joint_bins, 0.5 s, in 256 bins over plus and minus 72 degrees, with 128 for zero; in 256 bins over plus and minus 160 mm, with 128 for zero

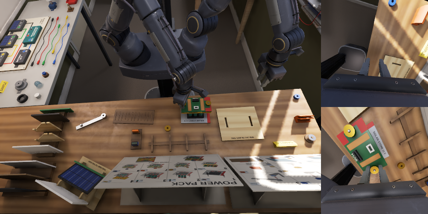R joints -59 56 -22 96 5 45 156, 370 102 941, -1 0 -100, 90 -44 -1, 24. L joints 36 10 -5 114 -20 44 -108, 303 451 981, 0 0 -100, 99 17 0, 27. Torso joints 575. Base. Camera 787 77 1659, -49 -10 -87, 0 99 -11

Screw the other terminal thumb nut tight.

134 126 137 128 117 127 96 89 128 128 128 128 128 128 128 62 128 128 128 128
